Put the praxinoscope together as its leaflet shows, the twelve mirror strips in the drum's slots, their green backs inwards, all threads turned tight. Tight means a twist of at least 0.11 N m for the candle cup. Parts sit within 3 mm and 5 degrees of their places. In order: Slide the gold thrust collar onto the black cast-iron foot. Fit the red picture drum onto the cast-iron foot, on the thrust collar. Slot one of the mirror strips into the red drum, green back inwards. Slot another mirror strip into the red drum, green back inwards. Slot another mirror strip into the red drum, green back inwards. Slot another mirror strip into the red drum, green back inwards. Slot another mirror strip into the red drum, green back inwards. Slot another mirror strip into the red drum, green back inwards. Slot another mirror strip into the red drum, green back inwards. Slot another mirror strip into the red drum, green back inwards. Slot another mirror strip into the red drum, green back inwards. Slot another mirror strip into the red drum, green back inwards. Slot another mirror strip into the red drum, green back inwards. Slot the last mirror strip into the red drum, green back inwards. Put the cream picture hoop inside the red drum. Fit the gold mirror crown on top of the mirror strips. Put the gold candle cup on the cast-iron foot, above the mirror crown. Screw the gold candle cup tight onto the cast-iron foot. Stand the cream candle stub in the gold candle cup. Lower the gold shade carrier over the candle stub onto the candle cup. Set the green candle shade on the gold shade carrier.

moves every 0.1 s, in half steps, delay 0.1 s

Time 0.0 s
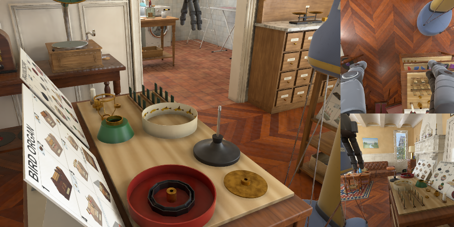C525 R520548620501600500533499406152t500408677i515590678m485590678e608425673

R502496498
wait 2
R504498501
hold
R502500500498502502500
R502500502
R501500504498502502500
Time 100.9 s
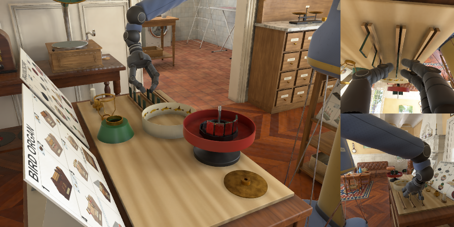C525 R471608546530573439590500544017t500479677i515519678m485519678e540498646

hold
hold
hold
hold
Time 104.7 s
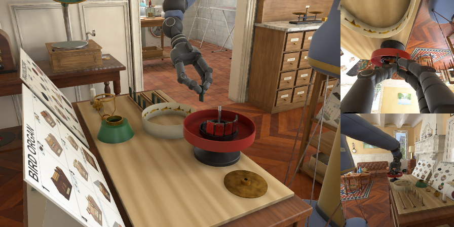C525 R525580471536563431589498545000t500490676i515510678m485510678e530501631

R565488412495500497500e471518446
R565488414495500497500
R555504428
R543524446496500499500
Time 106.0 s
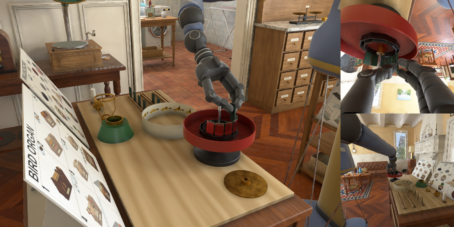C525 R543585447538559429589498545000t500490676i515510678m485510678e523509615

R502498500
hold
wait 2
R503504497503502497500
R503510495503506495500
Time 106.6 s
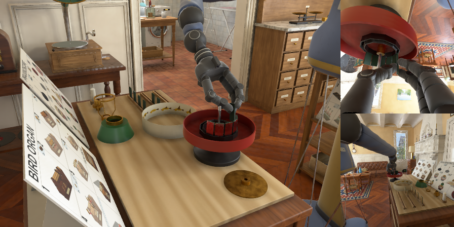C525 R543585447538559429589498545000t500490676i515510678m485510678e523510615

R504512493
R503510495500502498500
R503510497
R504508499
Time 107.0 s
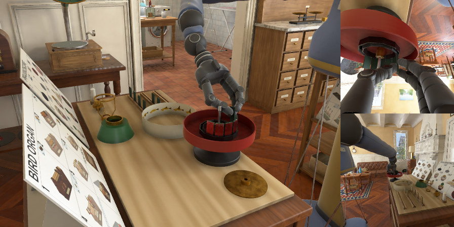C525 R543588446538559428590494543000t500490676i515510678m485510678e523512614

R504504501
R502500502502500500500
R500498502504496501500
R500496500506492501500e491480484
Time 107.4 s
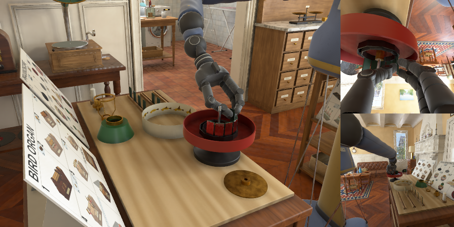C525 R543589446538559429590494543000t500490676i515510678m485510678e522512614

R503496497511490505500
R504496491518492510500
R505500489522494511500
R507502489520498511500
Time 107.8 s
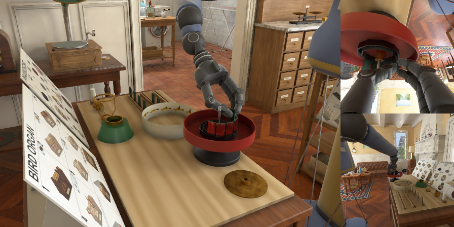C525 R543590445539569439587493548000t500490676i515510678m485510678e518504605

R508502492513506507500
R508502494506514501500
R510500492502526500500
R513500487500536500500e506518518
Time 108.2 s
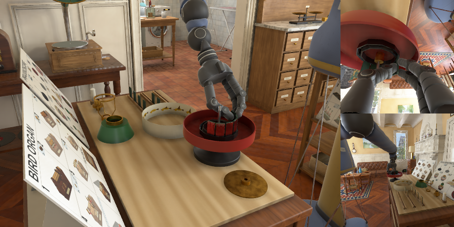C525 R543591444533573441591493541000t500490676i515510678m485510678e518503603

R512498484500542502500e505518513
R510498482500542502500e503518507
R510498482498542500500e502518502
R508498481498540500500
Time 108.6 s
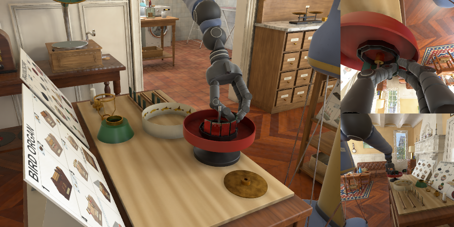C525 R545591440511573433599493509000t500490676i515510678m485510678e518506603

R507498485500532502500
R507498489500524502500
R504496493500514500500
R503496497500504500500
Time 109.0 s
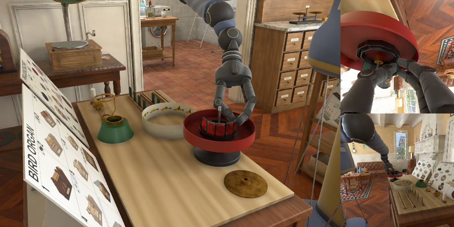C525 R545591438499573432599493491000t500490676i515510678m485510678e517508600

hold
hold
Rt500527485i500474486
hold
hold
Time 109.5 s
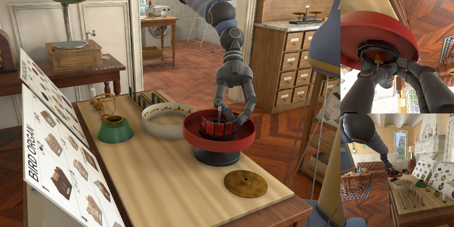C525 R545591438498573432599493490000t500490676i515510678m485510678e517508600

hold
hold
R505498497
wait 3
Rt500514494i500486494m500488495
Rt500499500i500499500m500499500
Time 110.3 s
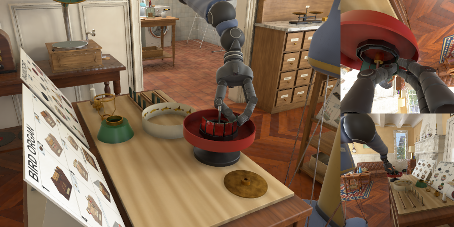C525 R546591438498573432599493490000t500490676i515510678m485511678e517508600

Rt500499500i500501500m500501500
Rt500498500i500503500m500503500
Rt500498499i500504499m500504499
Rt500493499i500508499m500507499
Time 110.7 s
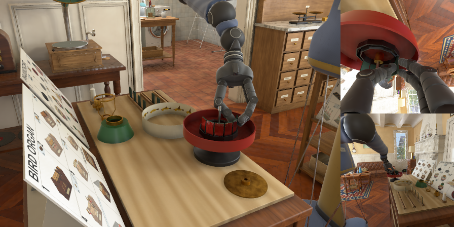C525 R546591438498573432599493490005t500486676i515514678m485514678e517508600

Rt500493500m500506500
Ri500504501m500504501
Ri500501501
hold
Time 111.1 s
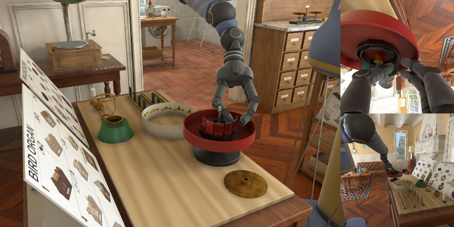C525 R546591438498573432599493490016t500480676i515519678m485519678e517508600

R502490498
R502478498
R502456500
R501432504e501454513
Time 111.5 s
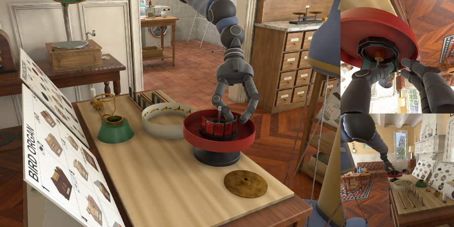C525 R545586438498573432599493490016t500480676i515519679m485520678e517505600

R487432522500496500500e510450537
R464456551500490502500
R446484576500486502500
R439504587500486502500
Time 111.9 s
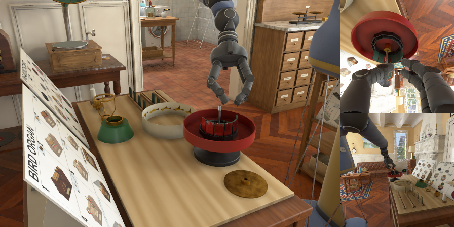C525 R538577448501573431600494496016t500480676i515519679m485519678e522498614

R440516585500486502500e542506594
R440522583502486502500e541504583
R438520582502484502500e540504575
R440518585500484500500e539504570
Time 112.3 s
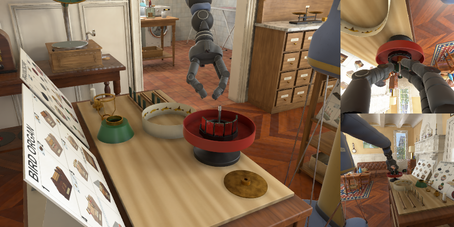C525 R525581467508573432600496507016t500480676i515519679m485519678e530499632

R440518585500486502500e537500564
R440522585502486502500e534502551
R440516585502486502500e531500544
R440516585500486502500e528498539
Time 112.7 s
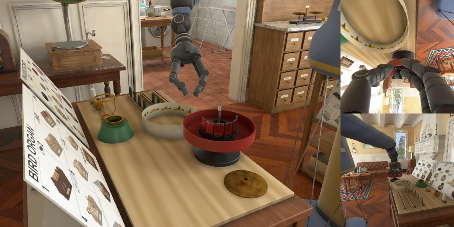C525 R511585486515573433598497518016t500480676i515519679m485519678e538499644

R440518585500486502500e524496532
R440520583502486502500e516498522
R440520583502486502500e511498517
R440514583502486502500
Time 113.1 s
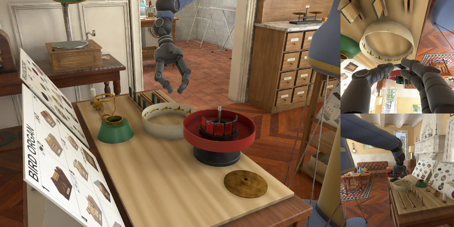C525 R498590504521572434596498528016t500480676i515519679m485519678e542498649

R440518585502486502500
R440518585502486502500
R440520583502486502500
R443524579502486502500e484488482
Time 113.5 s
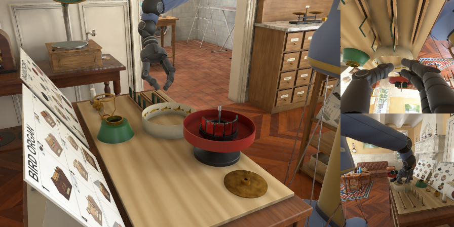C525 R483595525527572437592500540016t500480676i515519679m485519678e543497650

R455536562502488502500
R476554534
R493560511504496501500
R500546502
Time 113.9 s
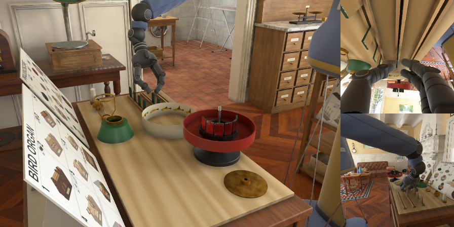C525 R478605532530573439590500544016t500480676i515519679m485519678e540498646

R502526498
R504510499
hold
R502496498
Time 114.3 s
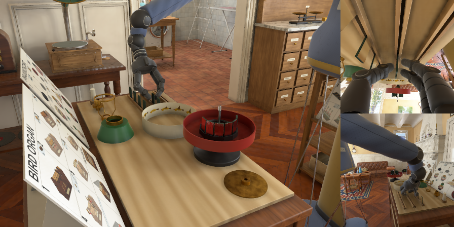C525 R478609533530573439590500544016t500480676i515519679m485519678e539500645

hold
hold
Rt500504501i500494500m500494500
hold
Rt500504500i500494499m500494499
